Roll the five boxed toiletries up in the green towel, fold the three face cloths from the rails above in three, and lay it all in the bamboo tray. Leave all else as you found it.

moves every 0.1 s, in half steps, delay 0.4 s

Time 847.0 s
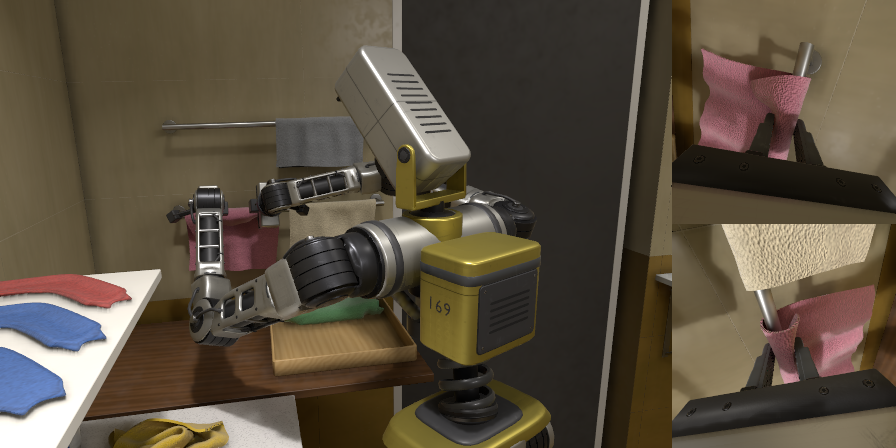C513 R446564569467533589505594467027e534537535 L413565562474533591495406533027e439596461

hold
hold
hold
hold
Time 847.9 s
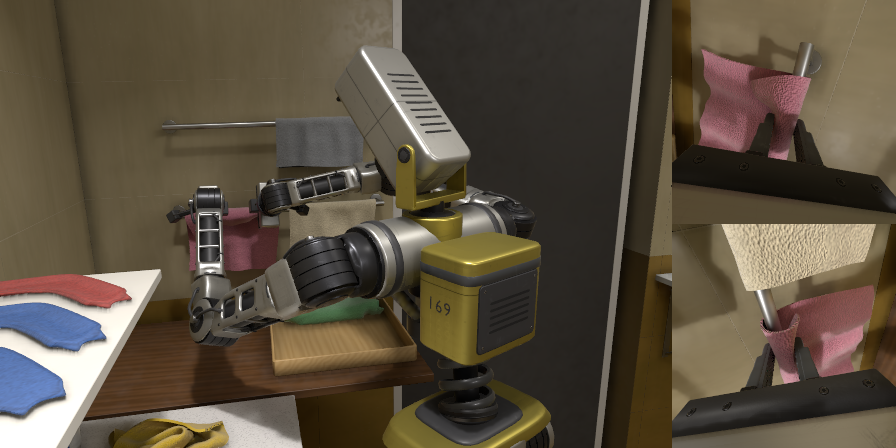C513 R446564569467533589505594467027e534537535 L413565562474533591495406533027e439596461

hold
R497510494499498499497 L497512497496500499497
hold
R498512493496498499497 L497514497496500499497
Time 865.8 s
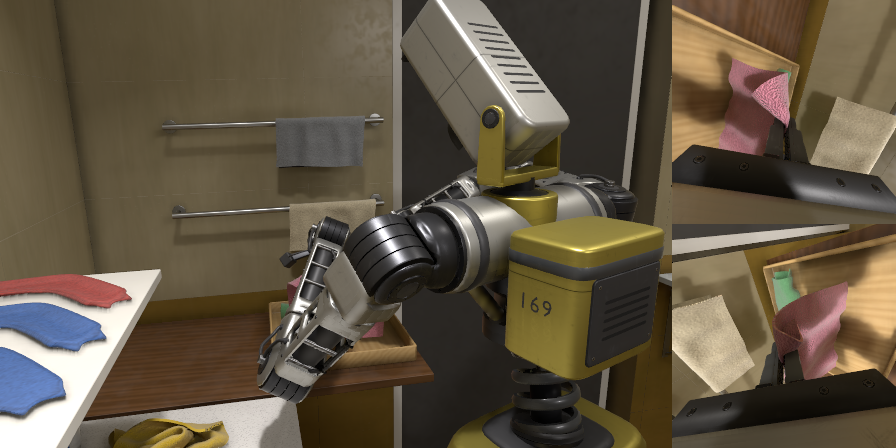C513 R516595527470564571511576436005e593537520 L483596521477565572489424564004e477602425

R498514516497500500500 L498516516496500499500
R498514516 L498516516
R498512519498500499500 L497514520
R497510520498500499500 L495512522497500500500
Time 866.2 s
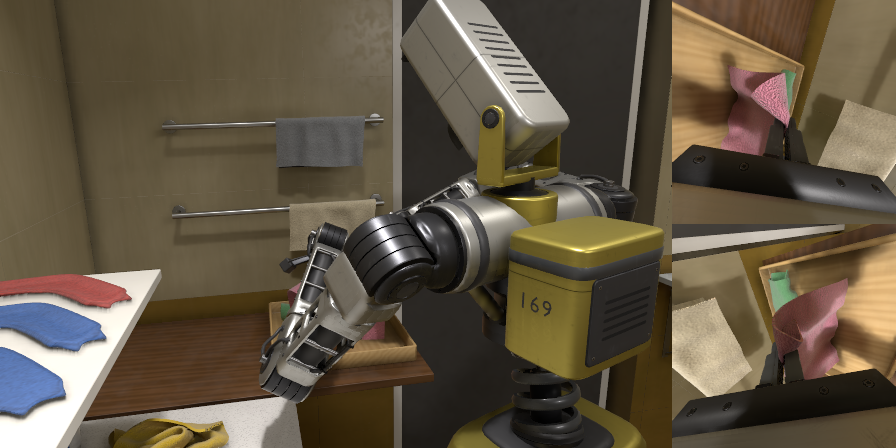C513 R515597530470566569511574434005e594538521 L482600524477567571489426566004e477602426

R497512523497500500500 L494512523
R496512525 L497512523
R497514523 L495512522
R497514520 L495512519
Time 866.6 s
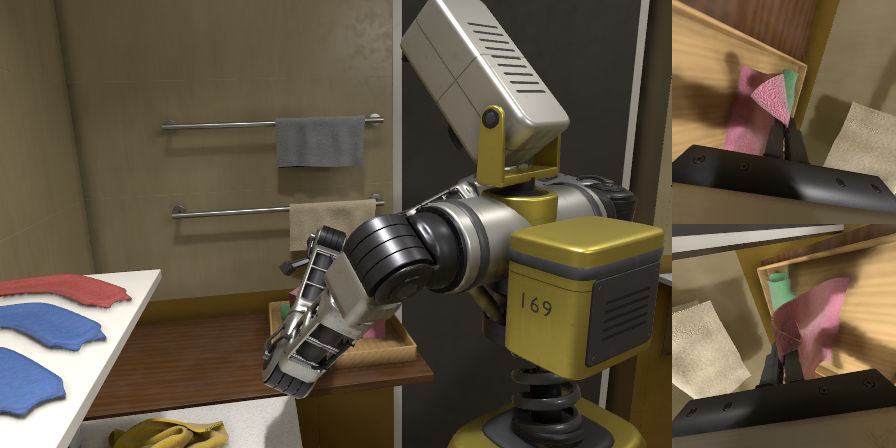C513 R515600534470567568512573433005e595540521 L481604528477568569488427568004e479601429

R497514520e500500500 L496514517498500499500
R497514520498500499500 L496514517
R495514519 L496514517
R496516517 L496514517
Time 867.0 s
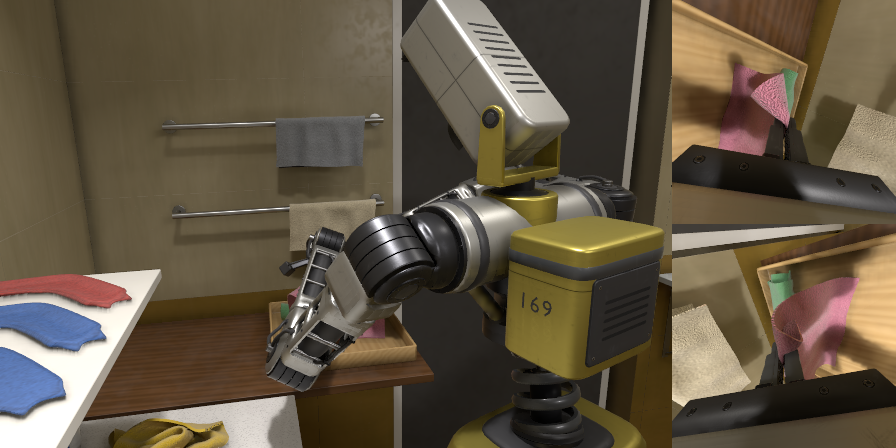C513 R514603538470568567512572432005e595541521 L481606533477569569488428568004e479600431

R496516517 L498516516
R498518516499500502500 L498516516499500502500
R498520516 L498516516
R498518519 L499516514
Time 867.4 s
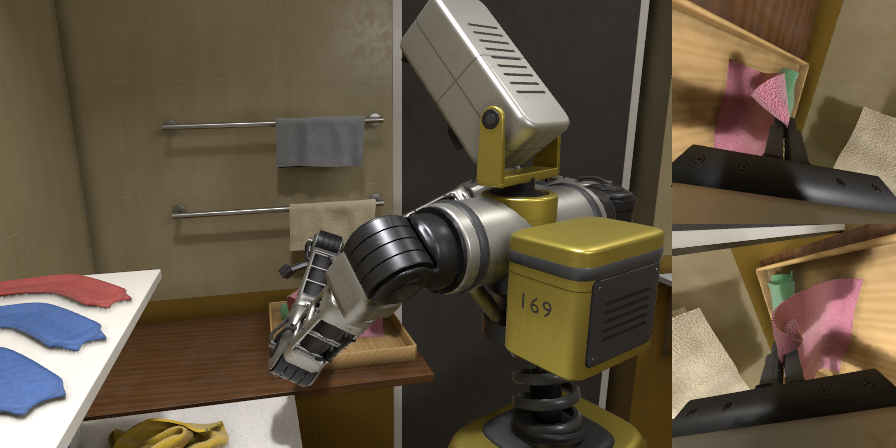C513 R513606543471569567512572431005e595542521 L480609536478569568488428569004e480599433

R496518517 L497518513498500499500
R498520516 L497518513
R497522513 L497518513
R499520514498500499500 L498518512
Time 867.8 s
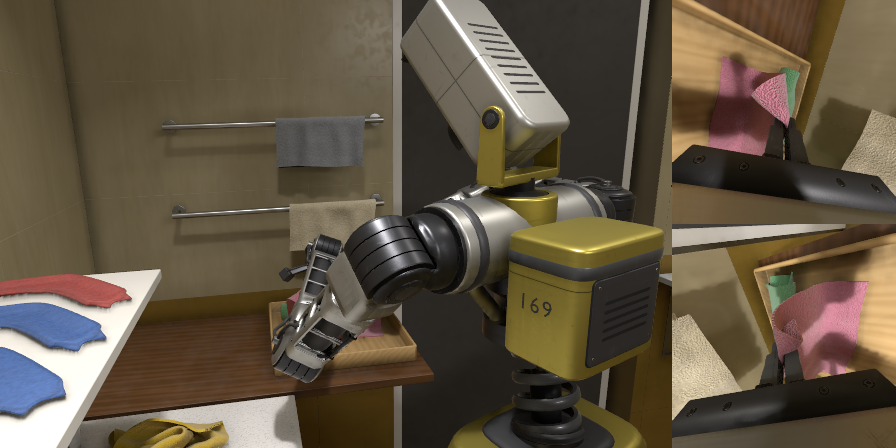C513 R513610547471569566511572431005e595545521 L479613540477570568488429569004e482598435

R497520513 L498518509
R497518510 L498514509
R498512509 L498512506
R499508504 L499508504
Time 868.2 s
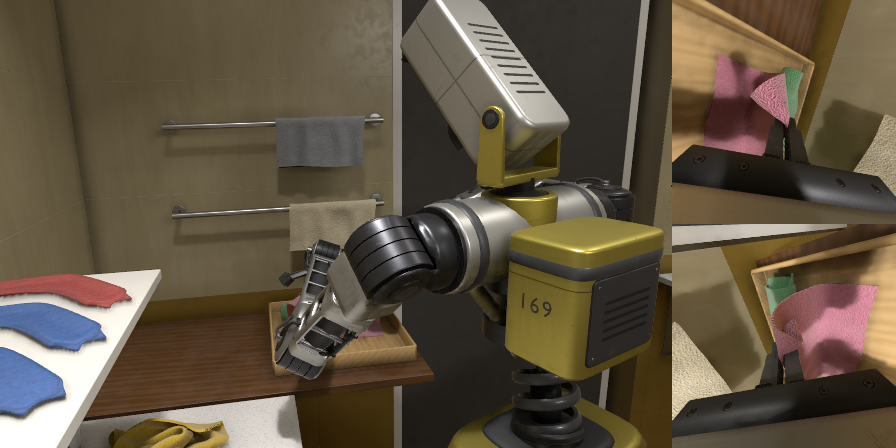C513 R512615550471569566512571431005e594548521 L479617543477570568488429570004e483598437

R500506503
hold
hold
hold
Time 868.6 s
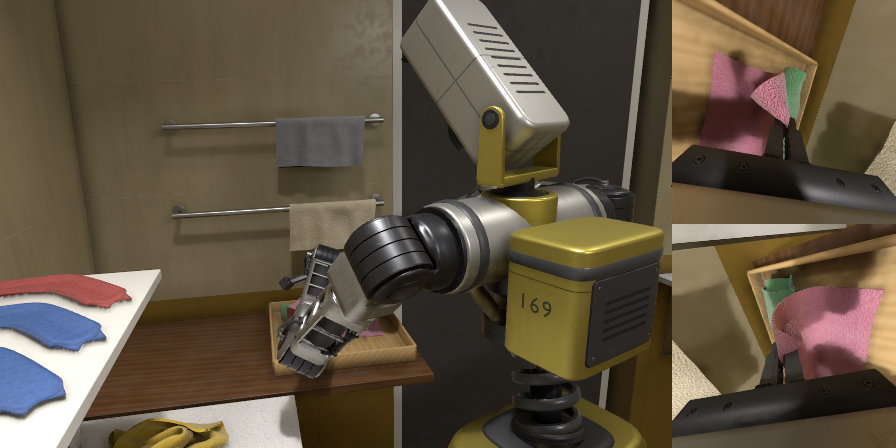C513 R511617552471569566512571431005e593550521 L478620544477570568488429569004e484598437

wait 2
R500502497 L501502498
R501506496 L501506496
R502512491 L501510496
R503514490 L502512494
R502514488 L502514491
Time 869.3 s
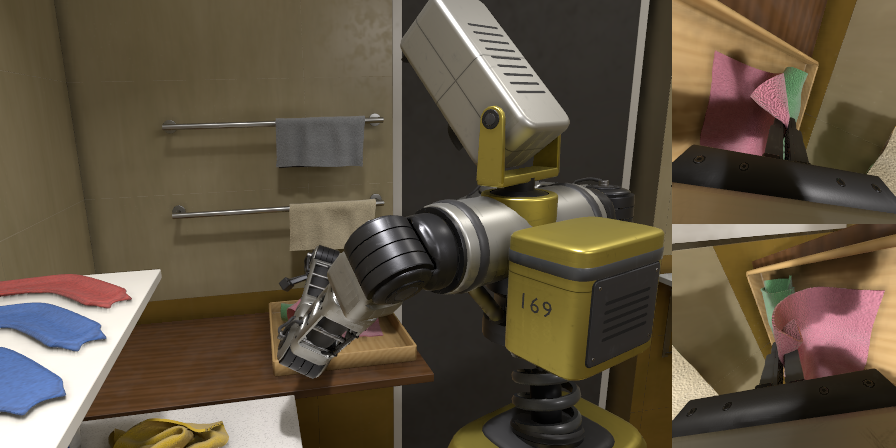C513 R512618552471569566512571431005e593550521 L478620544477570568488429569004e484598437

R502516488 L502516491498500499500
R503518487 L502516491
R503518487 L503514493
R502516488e494502498 L502514491
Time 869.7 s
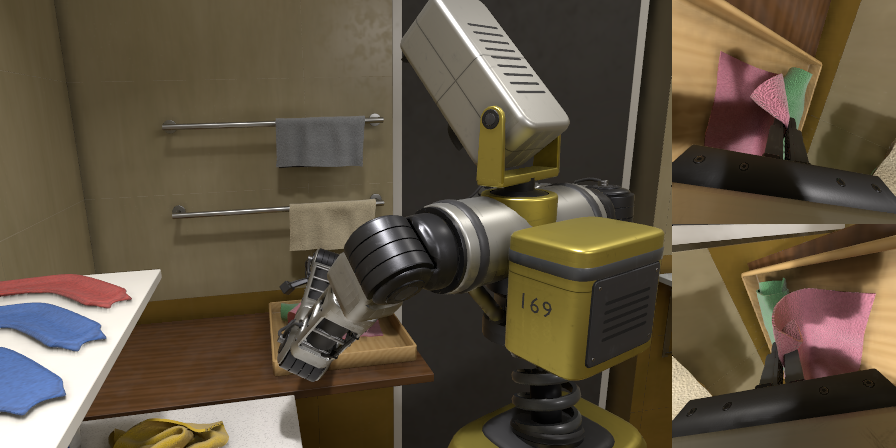C513 R512621550471569566512571431005e593552520 L479622543477570568488429569004e484599436

R502516488497500500500 L502516491
R503516487 L502516491
R503518487 L502514491
R503516487 L503514490
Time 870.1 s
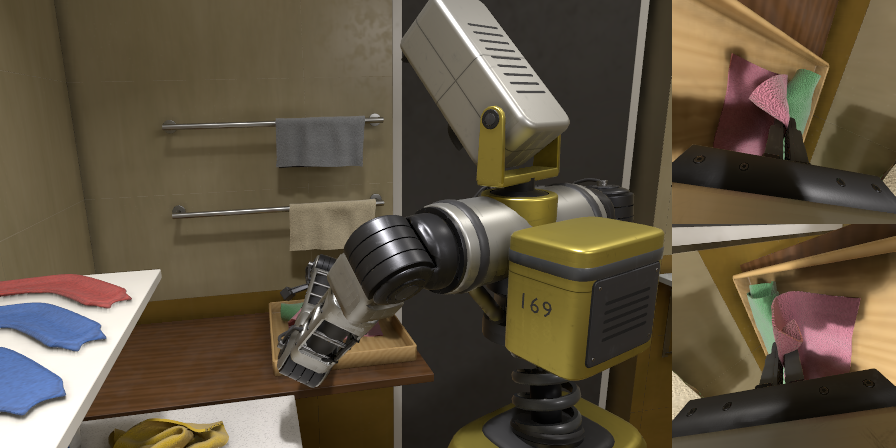C513 R513624548471569566512571431005e592554520 L479626541478571567488429570004e484600434

R503516487 L502514488
R503516487 L500514490
R503516487 L500514490e507510491
R503516487 L502516488
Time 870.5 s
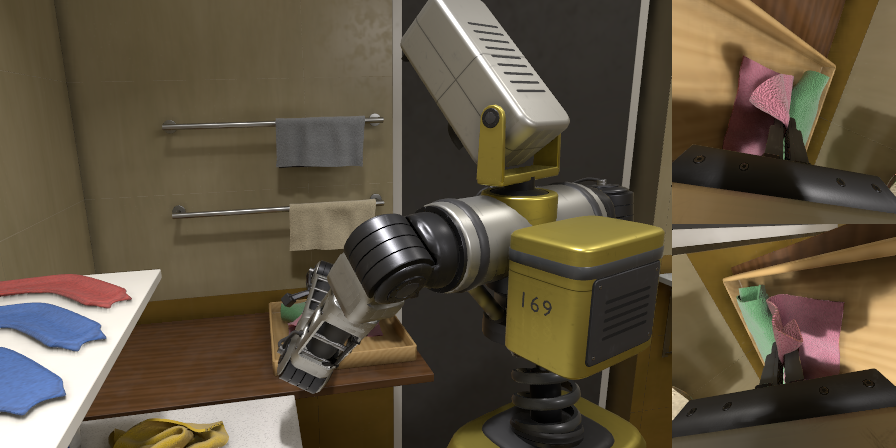C513 R513628545471570565512570430005e592555520 L480629539478571567488429570004e484602432

R503516487 L503514490
R503516487 L502514491
R503516487 L502514491
R502516488 L500514490
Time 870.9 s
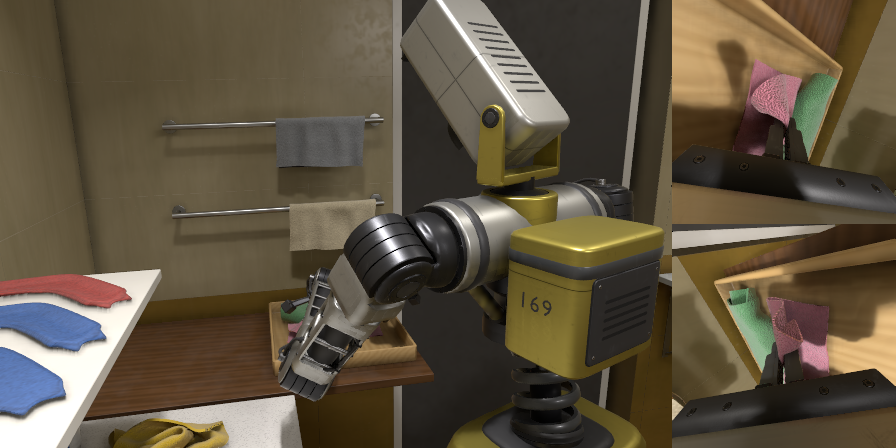C513 R513631542471570565512570430005e591557519 L480632537478571567488430570004e485603430

R500512490 L502512491
R501508493 L501510493
R502506494 L501506496
hold
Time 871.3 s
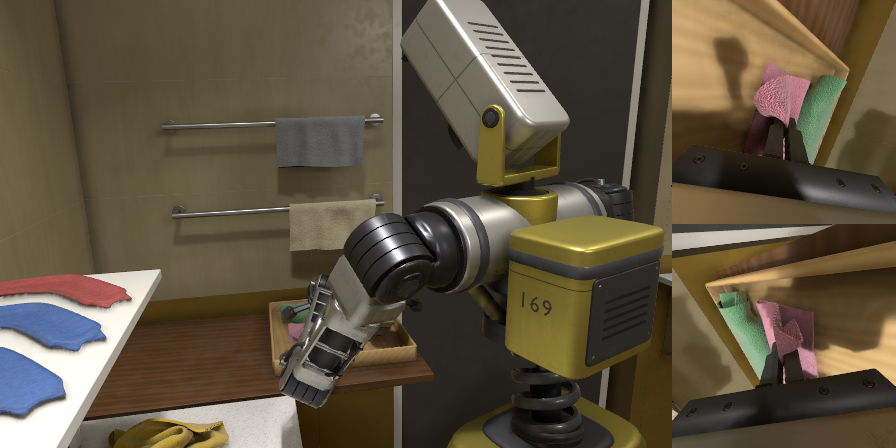C513 R514634540471570565512570430005e591560519 L480634535478571567488429570004e485605427

hold
R500502500
hold
hold
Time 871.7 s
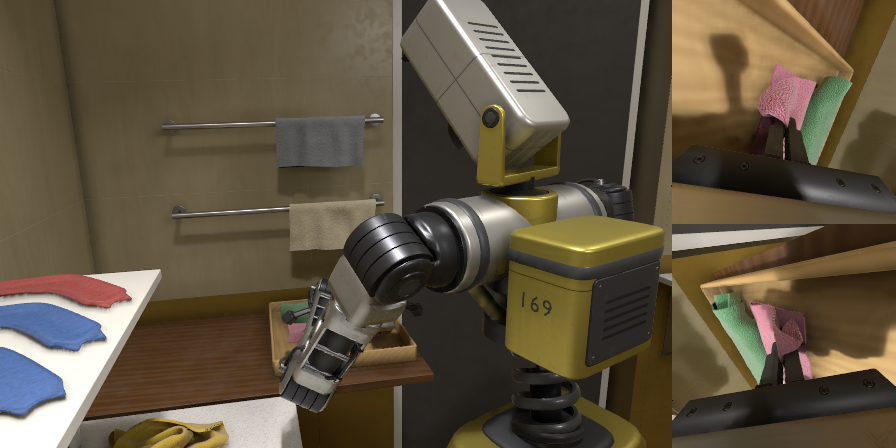C513 R514636538471570565512570430005e591561518 L481636534478570567488429570004e485606426

hold
R500500500500500500508 L500502500500500500508
R500500500500500500510 L500502500500500500510
R498502499501500498503 L500504497500498500505
hold
R500502500500500500506 L500502500500500500505
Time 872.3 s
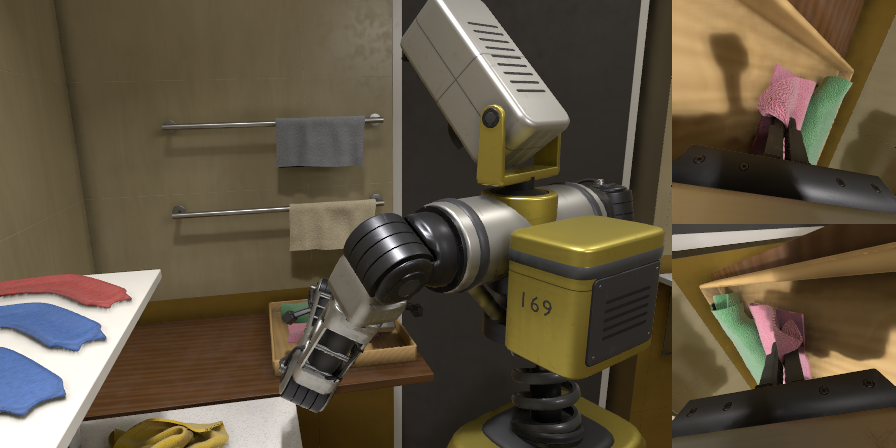C513 R514636538471570565512570430005e590561518 L481636534478571567488429570005e485606426

R500502500502500501512 L500502500500500500513
L501502498
R501502496500498500503 L501504496
R501500493 L501504493
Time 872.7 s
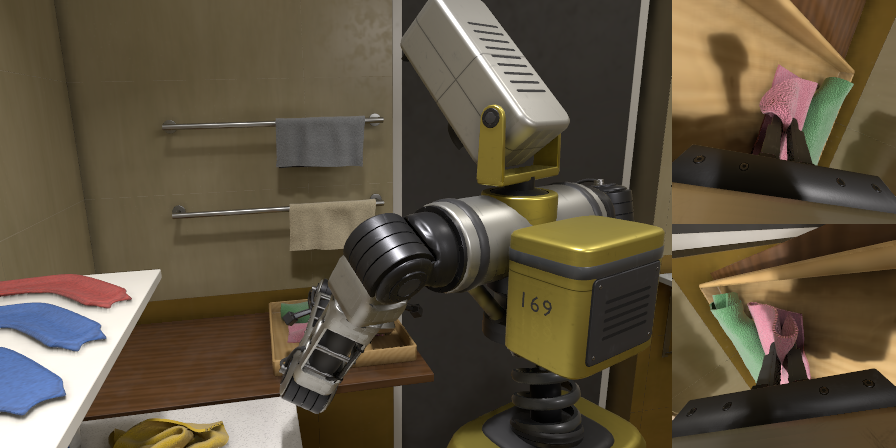C513 R514637538471570566512571430010e590562518 L481637534477570567487429570010e486606425

R503500490 L502502488499500502504
R503498487 L502500484
R502496484 L504500483498500499500
R504494483 L502498481
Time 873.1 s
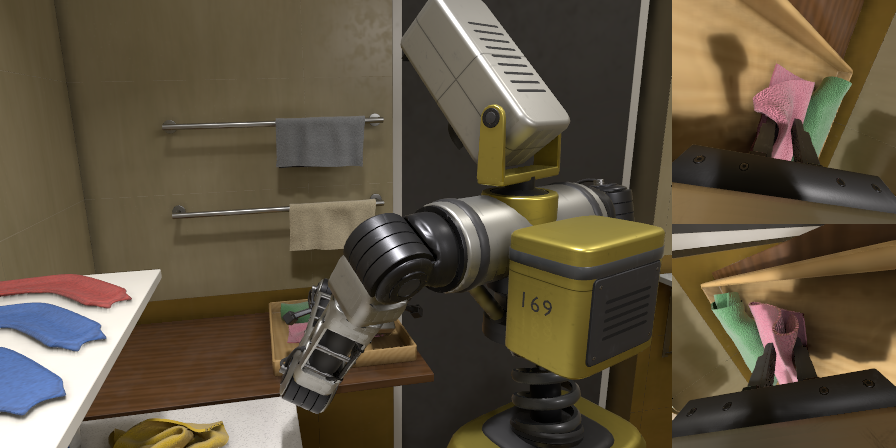C513 R514636538470569566512571431024e590562518 L481636534477570568487429569022e486606425

R502492481 L502494481
R504488483 L503490480
R502486481e494488501 L503488480
R504484485 L504486483
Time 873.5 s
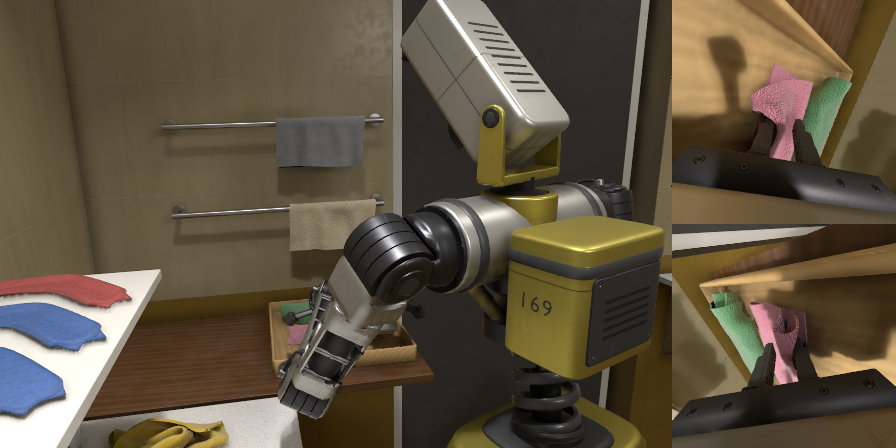C513 R515636535470569566513571431025e590562518 L481636530477570567488429570026e485607422

R502484488500500500504 L504482485500500500503
R502478491 L503476487
R501470493503502500500 L502470488502500501504
R499462494 L502462491
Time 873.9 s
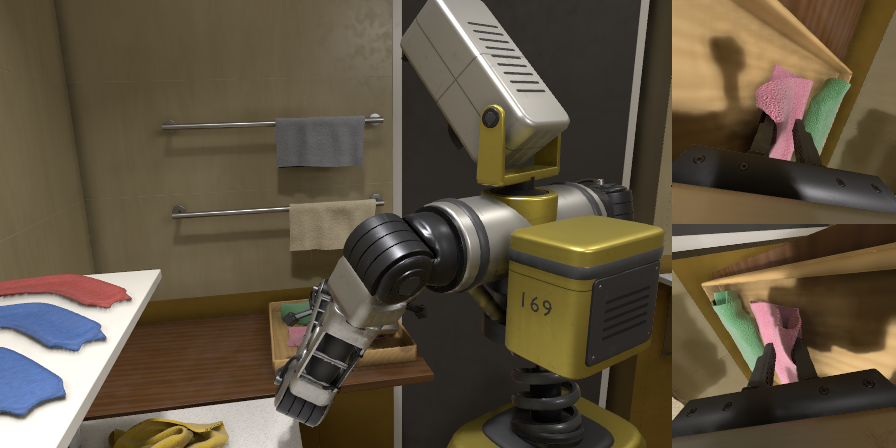C513 R515634531470569566513571431025e590560518 L482634526477570567488429570026e484608419

R500456497503500500505 L501456493503500500503
R500452500504500501500 L498452499504500501500
R500450503506500502503e502470504 L498450503506500502500
R498444509509500502500e502464504 L498444509509500502500
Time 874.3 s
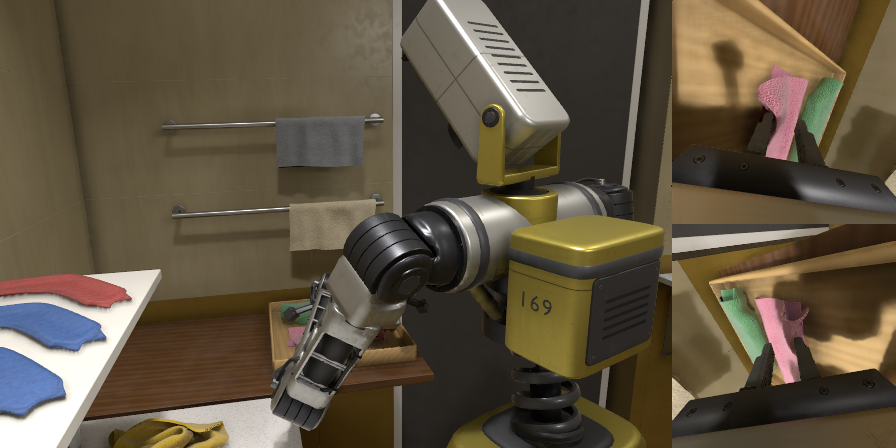C513 R516628529471569567512572431029e590557519 L483628523477570568488429569031e482608418

R499442514510500500500 L497442513510500500505
R498444516509500502500 L499444517509500502500
R498450516507500501503 L499448517507500501500
R496460515504500501500 L499460514506500502500
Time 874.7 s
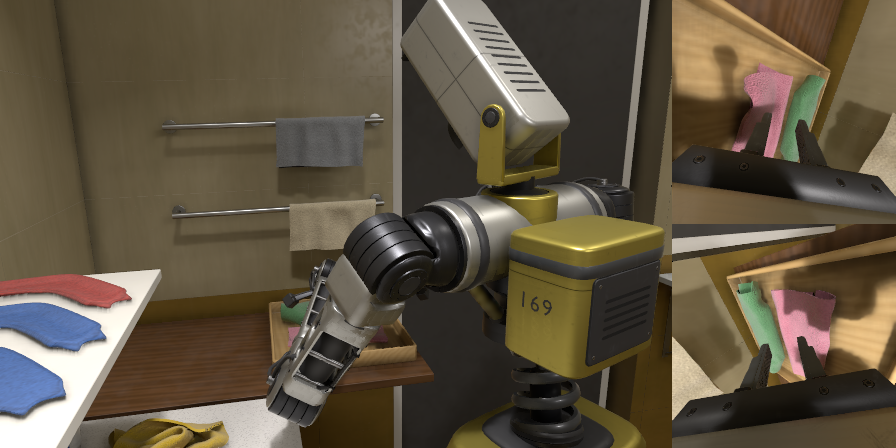C513 R516619529470567568512574433037e591552520 L482619523476568570488427567034e481607419

R497472510504500501500 L497472510504500501500
R499486504 L498486506
L500494503
hold
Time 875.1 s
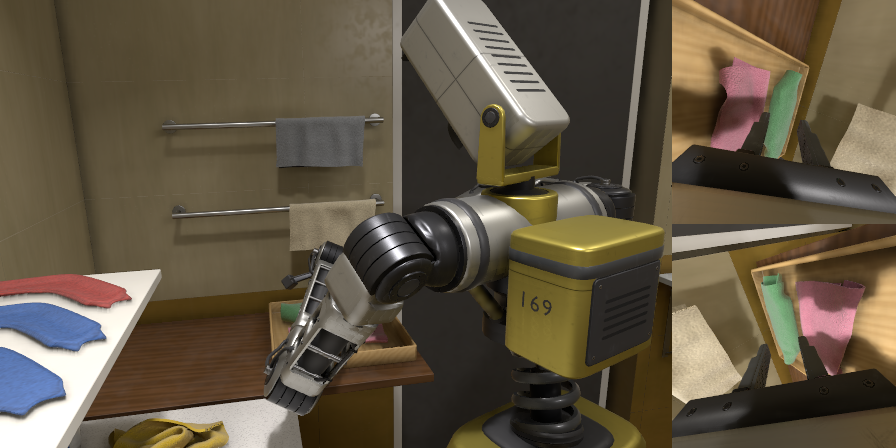C513 R515607532469562572511578438040e593546521 L482607526476563574489423562039e480604423

R500500500
hold
hold
R499500502
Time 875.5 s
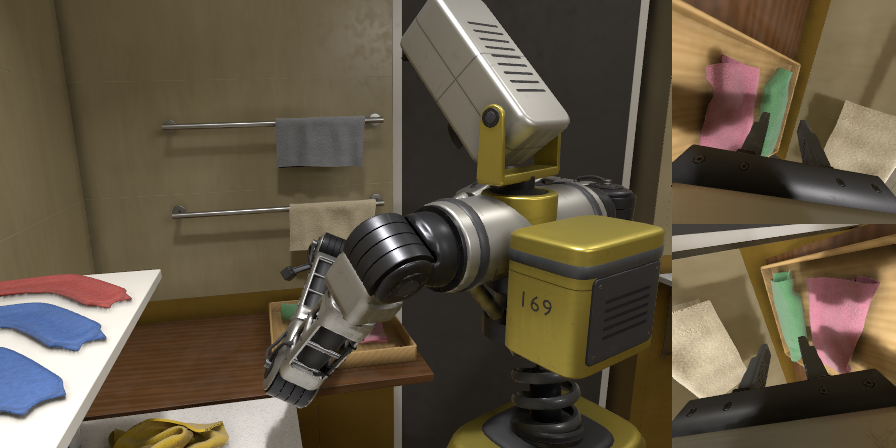C513 R515603533469560574511579440040e593544521 L482603528476562575489421561039e479603425

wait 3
B505500500
B516500500
B529500500
B533500500
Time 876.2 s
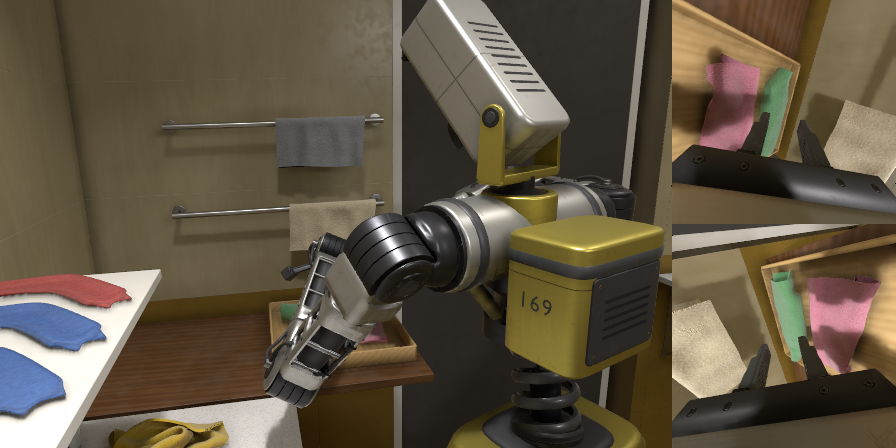C513 R515603533469560574511579440040e593544521 L482603528476562575489421561039e479603425

B525500500
hold
hold
hold
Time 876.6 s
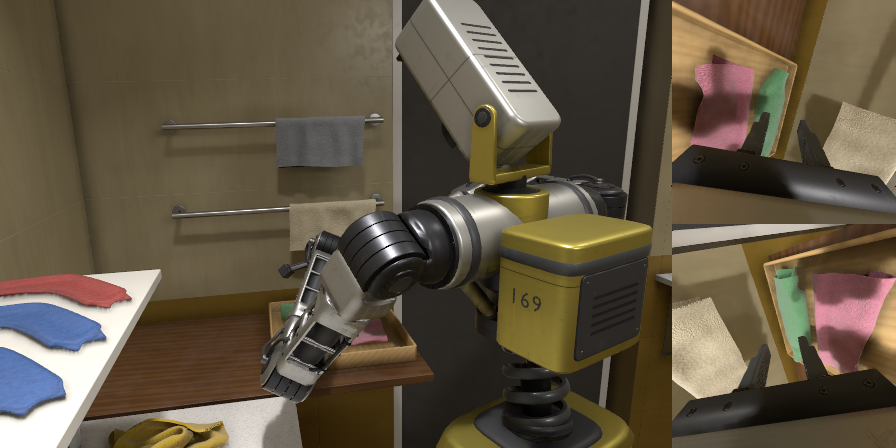C513 R512603538469560574511579440040e590544526 L479603533476561575489421561039e476603430

hold
hold
hold
hold
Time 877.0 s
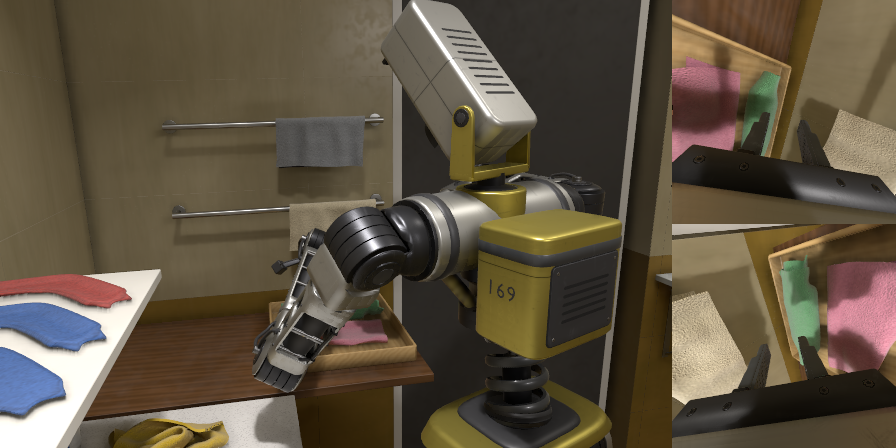C513 R508603544469560574511579440040e587544532 L476603539476562575489421561039e473603436

R500508500e500508500 L500508500e500508500
R500524500e500524500 L500524500e500524500
R500538500e500538500 L500538500e500538500
R500540500e500540500 L500540500e499540502
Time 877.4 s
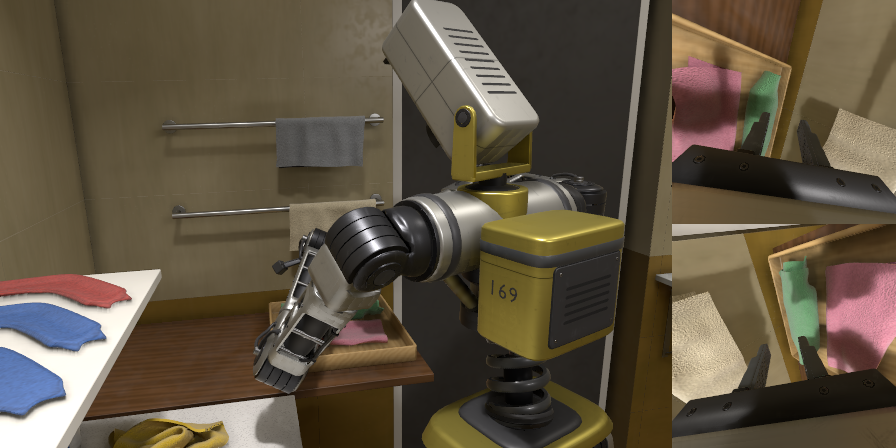C513 R509603544469560574511579440040e587544531 L476603538476562575489421561039e473603436

R500530500e500532500 L500530500e499532502
R500514500 L500514500e500516500
hold
R500500500
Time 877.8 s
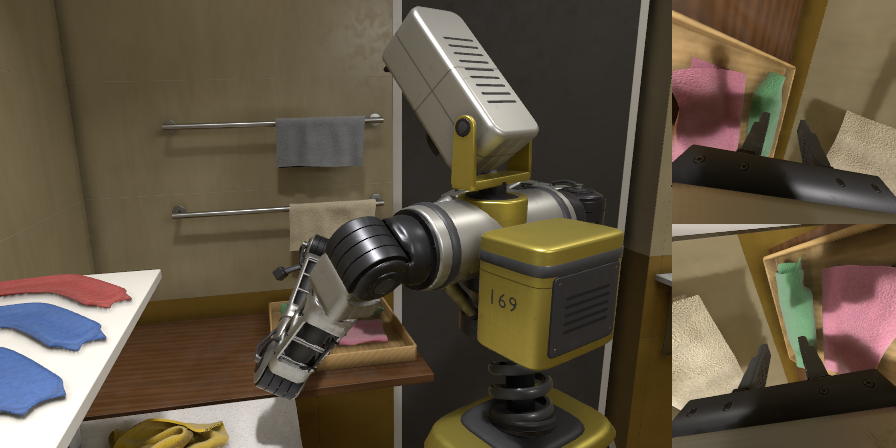C513 R509609544469560574511579440040e587551531 L476609538476562575489422561039e473610435

hold
hold
R502502501494500498500 L499502502496500499500
R506504502488502496496 L497504500490500497497
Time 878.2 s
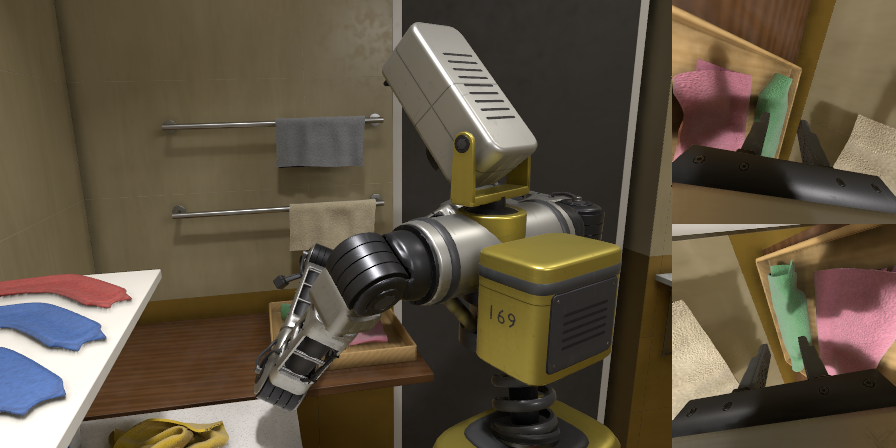C513 R509611544469560574511579440040e587553532 L476612538476561575489421561039e473612436

R511506506484502495500 L495506503483502496500
R512510507481502492495 L495508503477502494497
R514512511475504490500 L492512504475502493500
R514514508472504490497 L493516505473502492497
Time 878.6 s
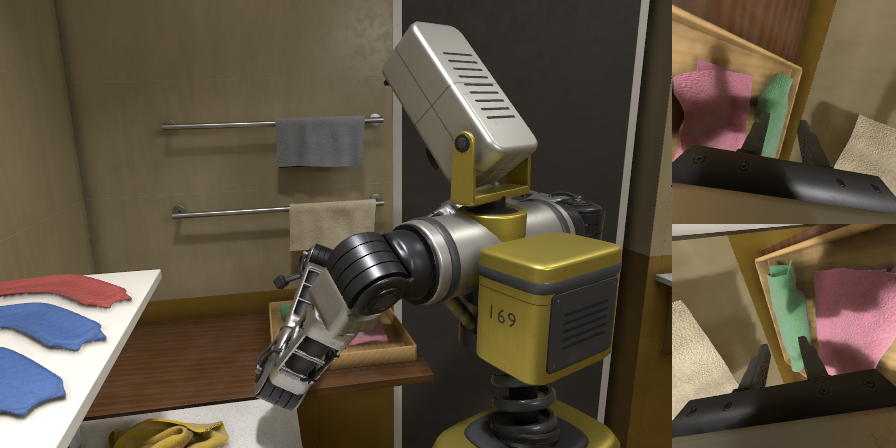C513 R509612544470563572512577437040e588553532 L476612538476563574489423563039e473611437

R514516508473504489500 L495518503472502493500
R511518509473504489497 L495516503472502493497
R509520507473504489500 L496518505472502493500
R508520509472504490500 L495520506472500493500
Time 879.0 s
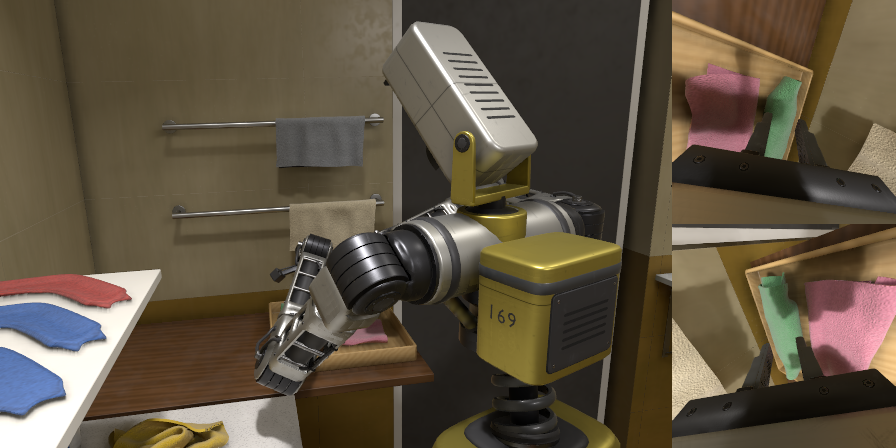C513 R512614546476575561514565426030e591552532 L474614539480576562487435575030e472606444

R507520508472504490500 L498520506473500492500
R505520507473504489496 L498520506473502492496
R501522506472502490500 L499522504472502493500
R499524507472502493500 L499522504471500495500
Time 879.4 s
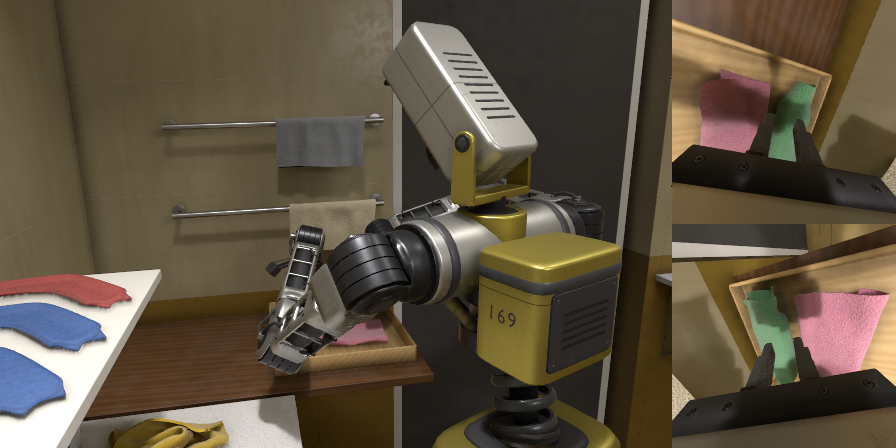C513 R514618548484588545516548414027e592553533 L473618540485588545485453587027e473600452

R501528508472500493500e485514496 L499526507471500495500
R499528507471500495497 L499528507471500495497
R498528506475500496500 L499528507475500496500
R499526507478500495500 L498524506480500497500
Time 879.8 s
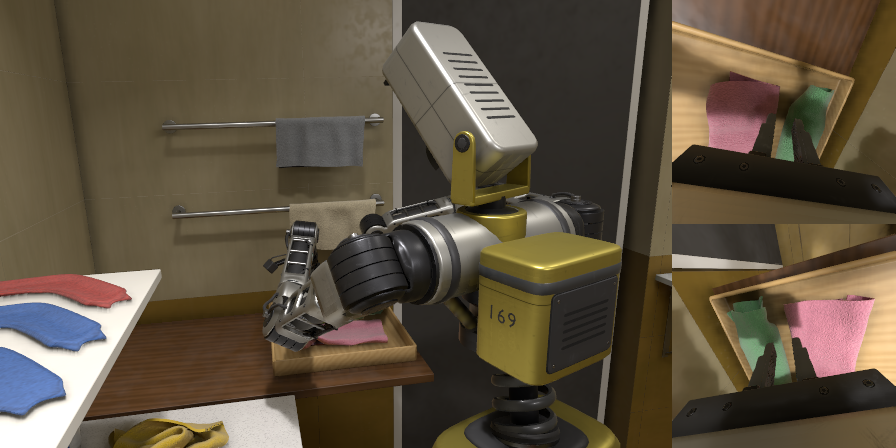C513 R515622549491595529517530406023e591556532 L473622541490595529483470594023e475594458

R499520504483500496500 L499520504484500498500
R499514504488500498500 L499514502488500498500
L500508500493500499500
hold
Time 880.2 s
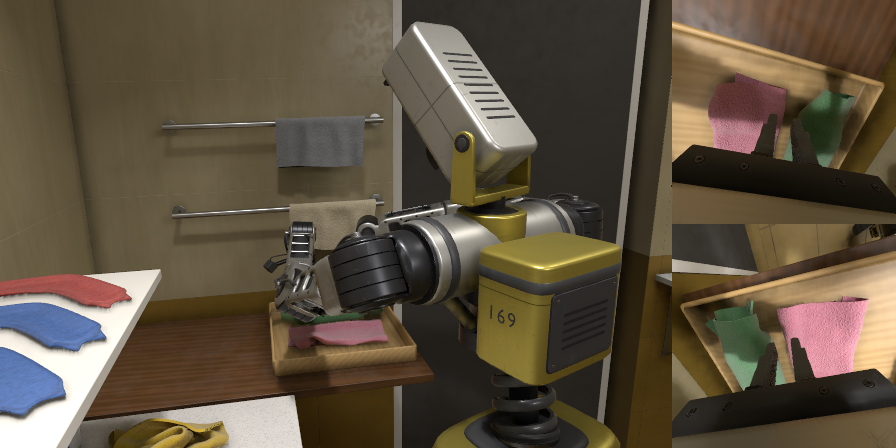C513 R515628551495599509517510402020e587560531 L473628543493599508483491598020e481584467

hold
R500500500
hold
hold
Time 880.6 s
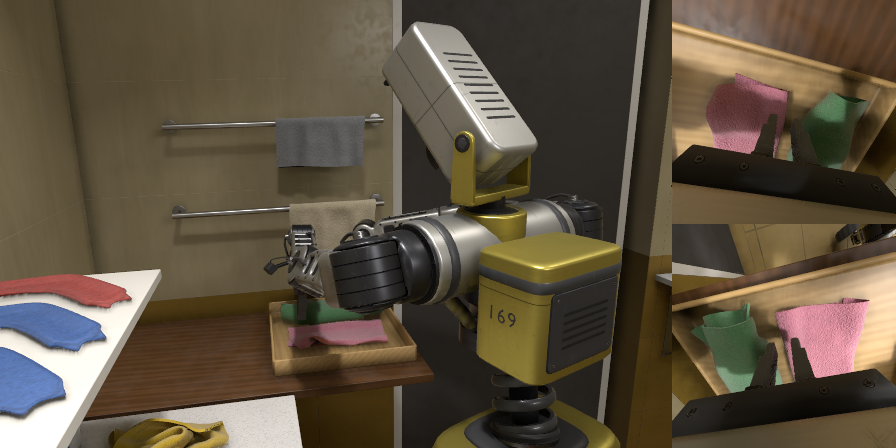C513 R515631551497600499518500402020e584563530 L472631543495600499483500598020e486575472

hold
hold
L501500498
R502500501
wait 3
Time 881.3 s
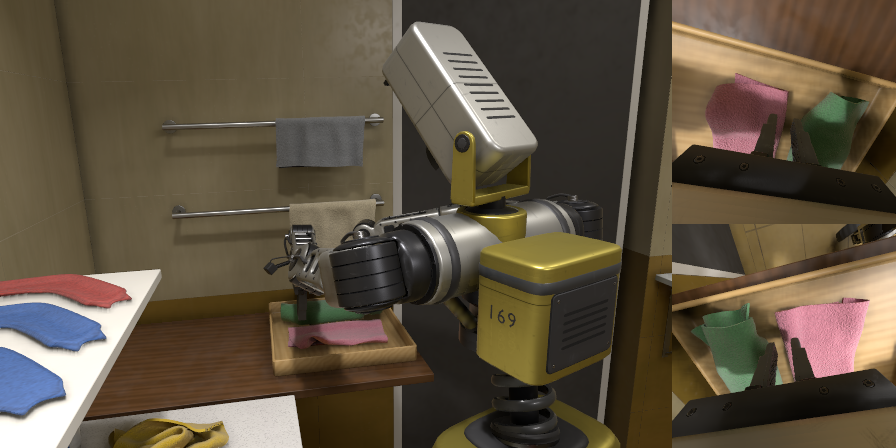C513 R515631551496600500518500402020e584563530 L472631543495600499483500598020e486574473

R501504498 L500504500
R501510498 L500510500
R501516498 L502516501
R501518498500500500503 L503518500500500500503
R501518498 L501516498
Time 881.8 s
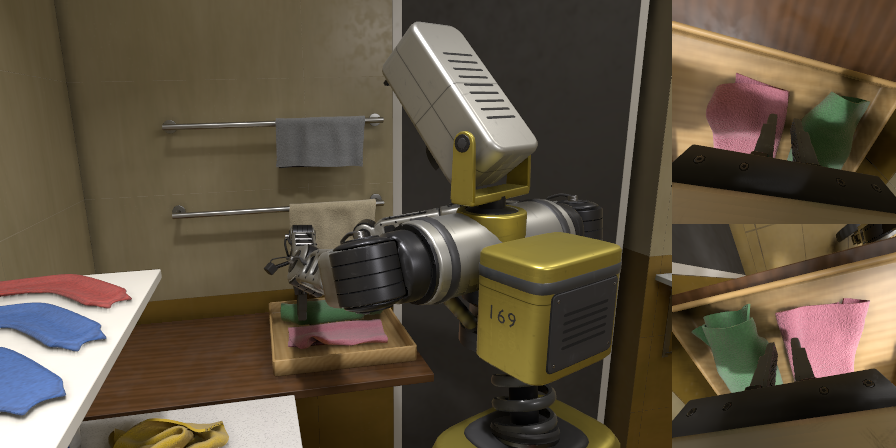C513 R515631551496600500518500402020e584563530 L472631543495600499483500598020e486575472

R501518498 L501516498500500500505
R500516497 L500514500
R501512496498502499503 L501514498
R501510496 L500510497
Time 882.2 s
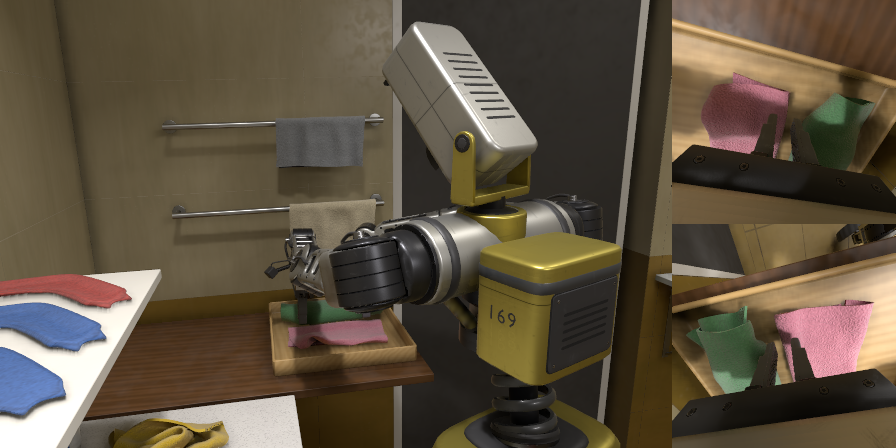C513 R515634551496600500518500402023e584565530 L473635543495600499483500598023e487576472

R501508496500500500500 L500508497
R501506496 L500506497
R502506494500500500504 L501506496500500500505
R502506494 L501506496
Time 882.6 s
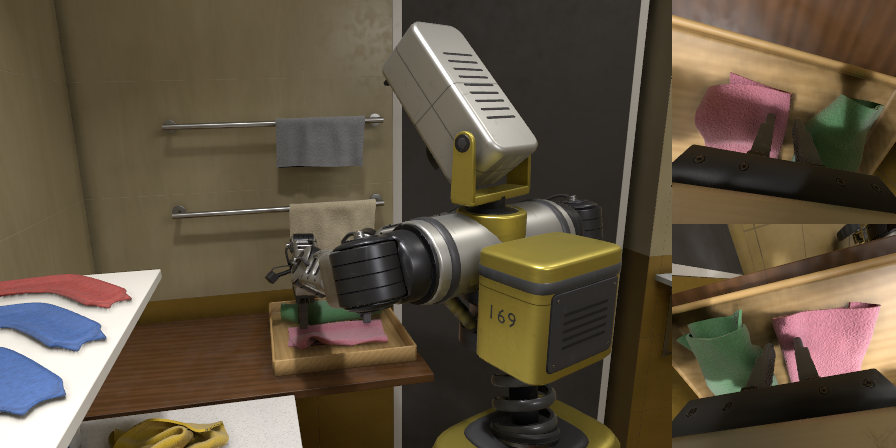C513 R515637551497600499517500401026e584566530 L473637543495600499483500598025e488576472

R501504496 L500504497
R501502496 L500504497
R501504496500500500503 L500504497500500500503
R501504496 L500504497
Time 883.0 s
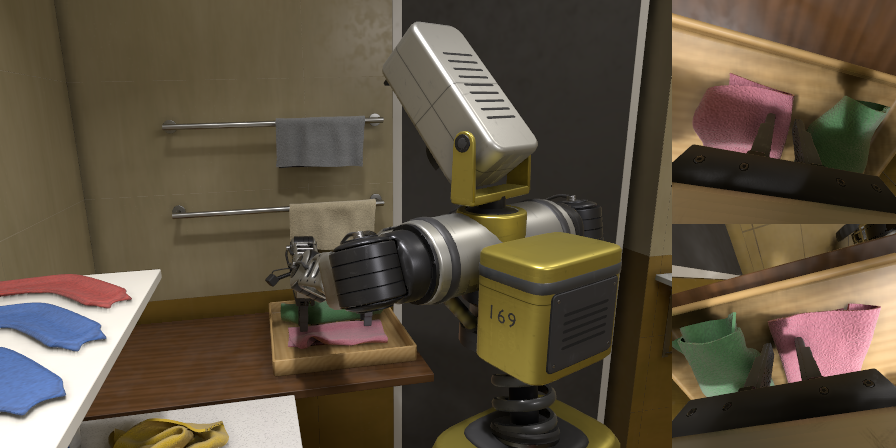C513 R515639549497600499517500401030e584567530 L473639542495600499483500598030e487578472

R501502496
R501502496 L501502498
hold
R500502497
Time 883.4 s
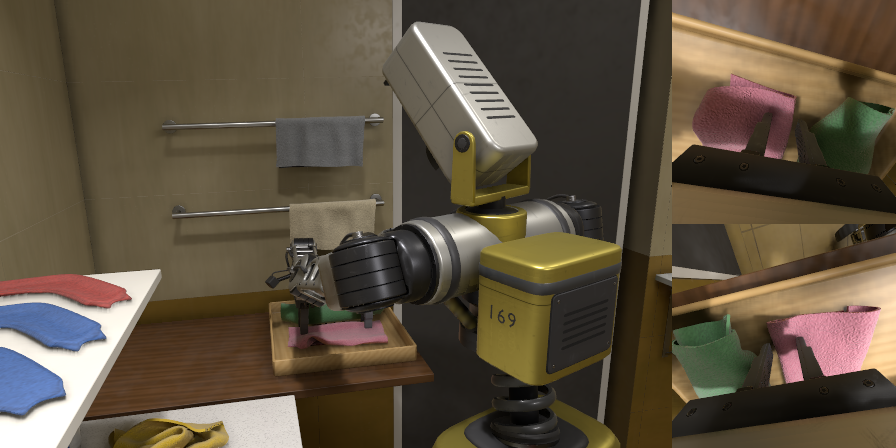C513 R516640548497600499517500401033e585567530 L473640541495600499483500598033e486580471

hold
hold
hold
hold
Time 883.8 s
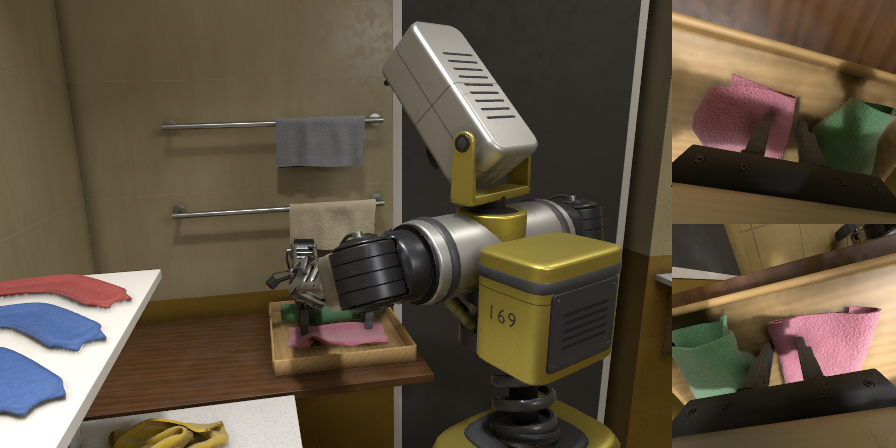C513 R516640548497600499517500401033e585567530 L473640541495600499483500598033e486580470

R500502500
R500504500 L500504500
hold
R500504500 L500504500
R500506500
L500506500
R501506498500500500496 L498506499500500500496
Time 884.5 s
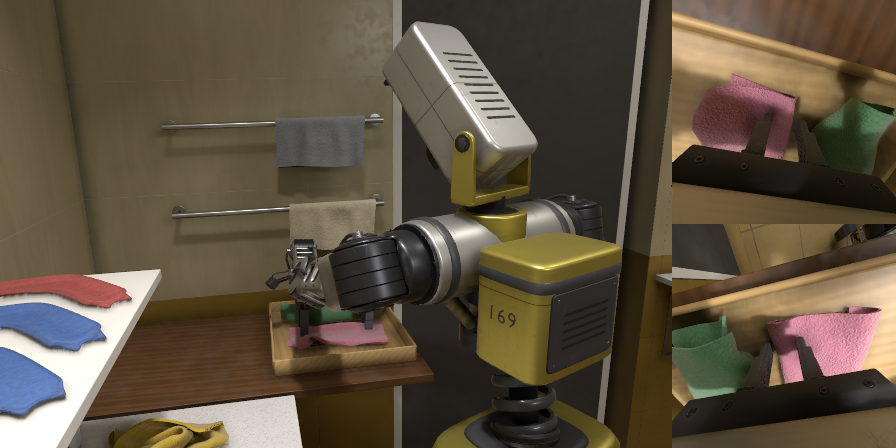C513 R516640548497600499517500401033e585567530 L473640541495600499483500598033e486580470

R500506497 L500506497
R500506497500500500494 L499506494500500500495
R501506496 L499506494
R502506494500500500495 L499506494500500500494
R502506494 L501508493
R502506494500500500495 L501508493500500500496
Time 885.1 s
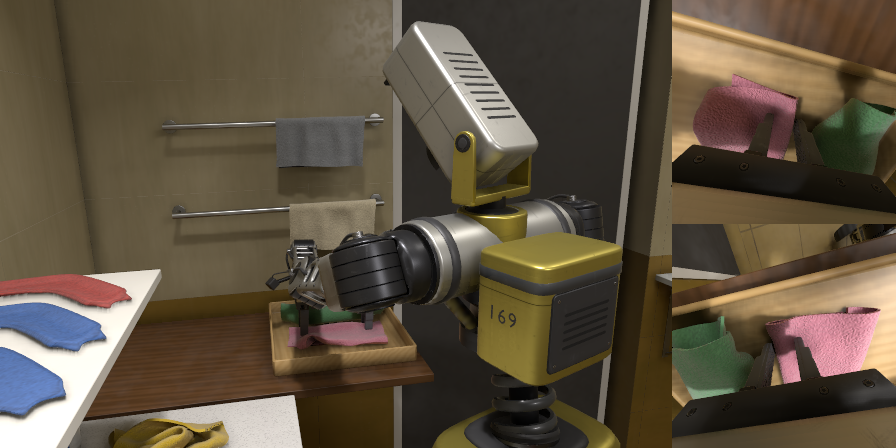C513 R516640547497600499517500401029e585567530 L473640541495600499483500599029e486581470

R501506493 L501508493
R502506494500500500495 L499508494500498500495
R502506494 L499508492
R502508494500500500497 L499510492498500499495
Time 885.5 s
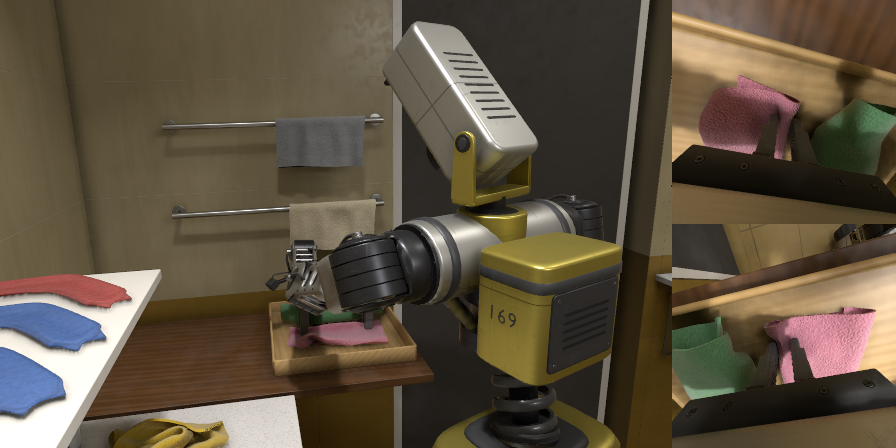C513 R516640546497600499517500401015e586567530 L474640540495600499483500599015e484584468

R502508494 L499510492497500500500
R502508494 L499508492497500500495
R505508494 L499508492499500502495
L498510493
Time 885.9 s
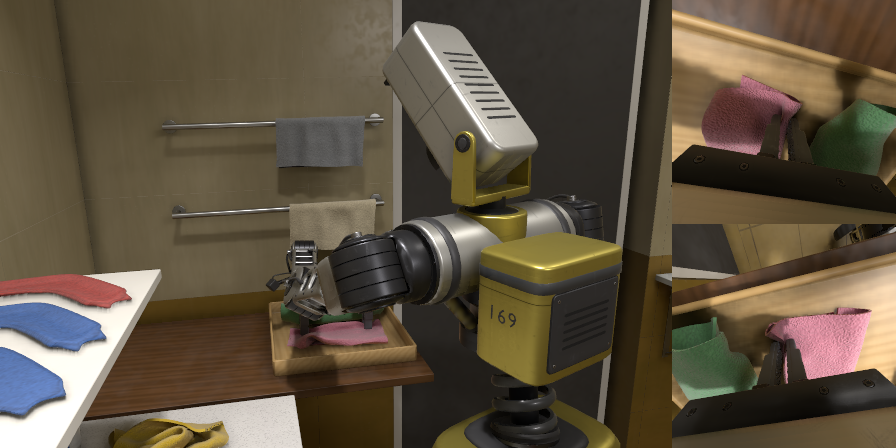C513 R516640545496600499517500401005e586567530 L474640539495600500483499598009e483586467

hold
L497508495
hold
hold
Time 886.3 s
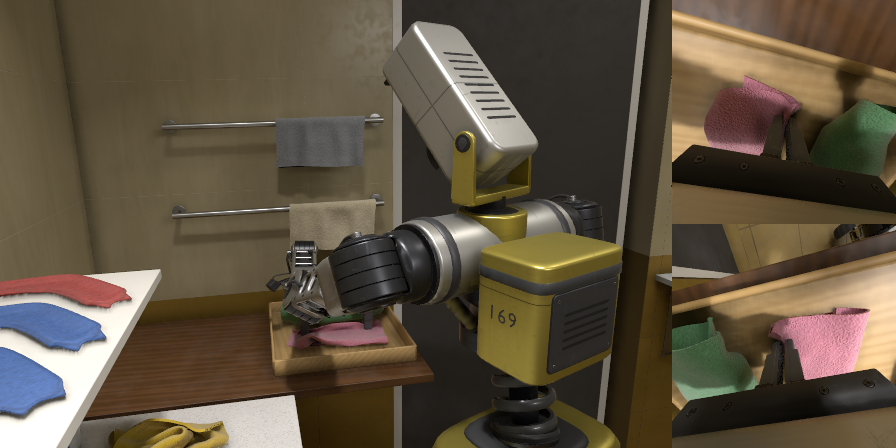C513 R516640544495600500517500401005e587567530 L474640538495600500483499599007e483587466

hold
R504508498500500497500 L498506496
R504506498 L498504496
R503502500 L497502498
R503500500500500497500 L497498498500498500500
R503494500 L500492497
R503490500502500497500 L500488497
